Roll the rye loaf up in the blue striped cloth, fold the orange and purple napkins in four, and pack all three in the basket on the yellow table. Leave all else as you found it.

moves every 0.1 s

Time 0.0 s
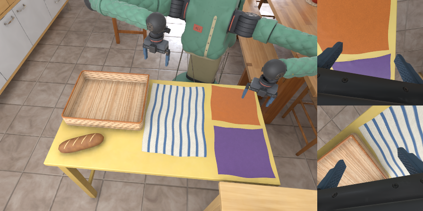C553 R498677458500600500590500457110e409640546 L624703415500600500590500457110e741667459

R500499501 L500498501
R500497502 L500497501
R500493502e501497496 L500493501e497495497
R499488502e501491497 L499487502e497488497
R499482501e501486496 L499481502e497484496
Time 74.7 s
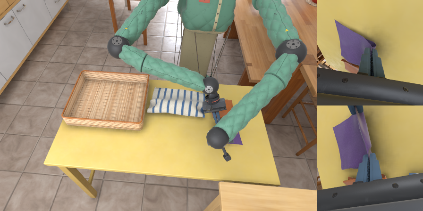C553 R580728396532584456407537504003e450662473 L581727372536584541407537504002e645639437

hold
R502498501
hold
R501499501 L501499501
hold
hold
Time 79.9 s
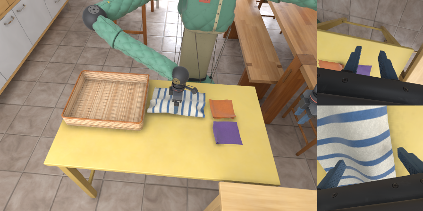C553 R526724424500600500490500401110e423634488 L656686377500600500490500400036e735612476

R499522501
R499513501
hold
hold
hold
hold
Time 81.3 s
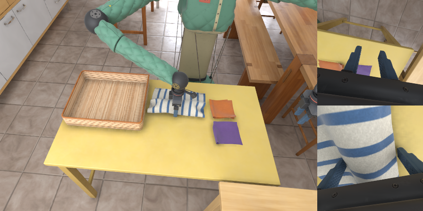C553 R526732424500600500490500401098e424637488 L656686377500600500490500400036e735612476

R499498501500500500460
R499498501500500500490
R499498501500500500490
R500498501500499500490
R500499501500499500490
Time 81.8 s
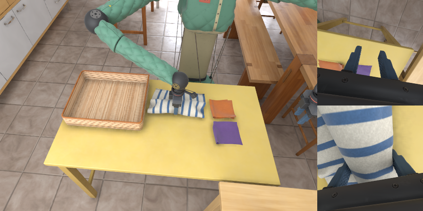C553 R526732424500600500491500400077e424637488 L656686377500600500490500400036e735612476

hold
R499498501
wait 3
R499489501
R499478501e501490498
R500468501
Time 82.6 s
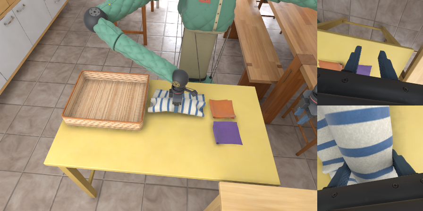C553 R526728424500600500491500400077e423635488 L656686377500600500490500400036e735612476

R500461501
R499455501
R498449501
R496447501e498477502 Le493503493
R491450502e496478505
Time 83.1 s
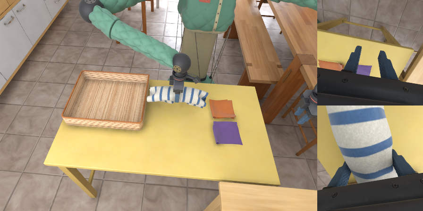C553 R525704424500600500491500400077e420624490 L656686377500600500490500400036e735612476

R475459504e488484515
R458470506e477491528
R443482507e472498536
R438493509e472503539
R434498509e474505540
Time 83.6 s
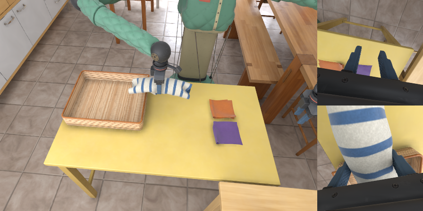C553 R503691426500600500491500400077e407619508 L655686377500600500490500400036e735612476

R435499509e476504541
R436498508500499501500e479503539
R436497508e482505537
R436496508e484502536
R436499509500500500500e486504535
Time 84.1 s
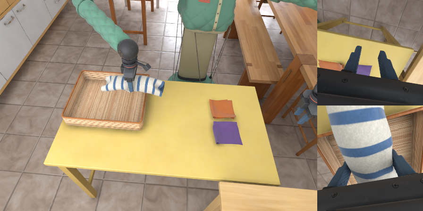C553 R468691430500600500492500400077e394620532 L655686377500600500490500400036e735612476

R437501509e489504531
R440505509500499500500
R449515508
R459525508
R469533510
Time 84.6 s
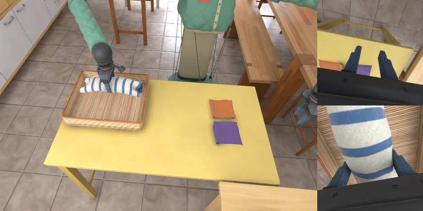C553 R437700434501600500493500400077e388624549 L655686377500600500490500400036e735613476

R476535513
R487533520
R497528527e498505510
R503525530
R504525531
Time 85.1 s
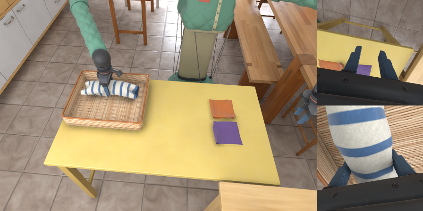C553 R432718446500600500493500400077e386628559 L655686377500600500490500400036e735612476

R504525528
R503523524
R503520518
R502515512
R501508507
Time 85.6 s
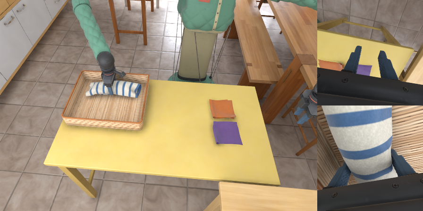C553 R433729456500600500493500400077e385630565 L655686377500600500490500400036e735612476

hold
hold
hold
R501499501500500500521
hold
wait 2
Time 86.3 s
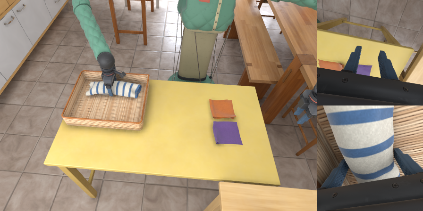C553 R433730456500600500493500400095e385631565 L655686377500600500490500400036e735612475

R501496501
R501484500
R501470500
R501457501
R503450501500501500500
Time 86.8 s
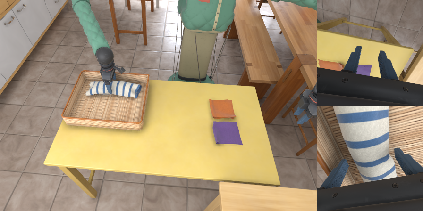C553 R433722456500600500493500400098e384629568 L655686377500600500490500400036e735612476

R512450498500505500500
R525458494500509500500e501492482
R541475490500515500500e503493467
R555489487500521500500e505496455
R560499487500523499500e508499450
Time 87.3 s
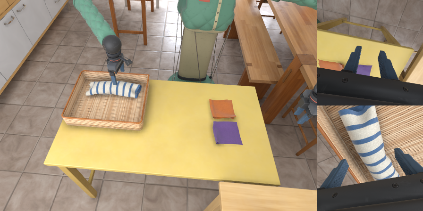C553 R446703453500600499475499403098e386626560 L655686377500600500490500400036e734612475

R561499486500524499500e511498448
R559499487499524499500e513497447
R561498487499524499500
R560499487500523499500
R559500487500523499500
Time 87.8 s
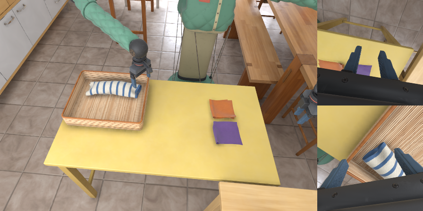C553 R478703446501600499436500423098e393625534 L655686377500600500490500400036e735612476

R560499487499524499500e525501443
R561499487499524499500e528501442
R559499487499523499500e532502443
R558500487499523499500e533504445
R559499487499524499500e537504445
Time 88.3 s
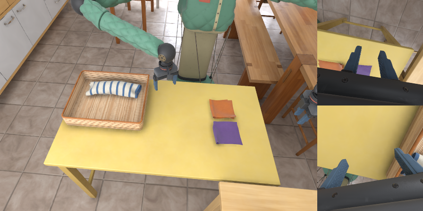C553 R513703438501600497408500462098e407625506 L655686377500600500490500400036e735612476

R560499486499524499500e540505446
R558501486499523499500e541508451
R558502487500521499500e543511453
R557506488500518499500e546512455
R552510489499513499500e546512460
